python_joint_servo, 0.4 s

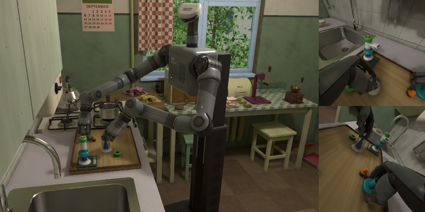R joints 42 40 -49 80 79 -51 -35, 630 -110 35, 1 4 -100, 42 91 4, 43, tips 17 17 123, 26 76 125, 6 76 124, -13 40 64. L joints 21 37 -50 113 7 -74 120, 564 72 92, 24 -54 -81, -72 -66 22, 3, tips 16 -33 124, 25 -60 125, 6 -45 64, -14 -43 56. Torso joints 808. Camera 864 1374 726, -39 -86 -33, -91 41 2
right.servo_j([0.739, 0.696, -0.855, 1.395, 1.387, -0.891, -0.614])
right.gripper.move(0.043)
right.move_thumb(0.017, 0.017, 0.123)
right.move_index(0.026, 0.076, 0.125)
right.move_middle(0.006, 0.076, 0.124)
right.move_ring(-0.013, 0.040, 0.064)
left.servo_j([0.370, 0.645, -0.865, 1.969, 0.125, -1.285, 2.094])
left.gripper.move(0.003)
left.move_thumb(0.016, -0.033, 0.124)
left.move_index(0.025, -0.060, 0.125)
left.move_middle(0.006, -0.045, 0.064)
left.move_ring(-0.014, -0.043, 0.056)
torso.move(0.808)

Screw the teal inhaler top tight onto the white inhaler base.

right.gripper.move(0.027)
right.move_thumb(0.018, 0.032, 0.121)
right.move_index(0.025, 0.067, 0.124)
right.move_middle(0.006, 0.067, 0.123)
right.move_ring(-0.013, 0.040, 0.060)
left.gripper.move(0.007)
left.move_thumb(0.016, -0.030, 0.124)
left.move_index(0.025, -0.063, 0.125)
left.move_middle(0.006, -0.043, 0.071)
left.move_ring(-0.014, -0.040, 0.064)
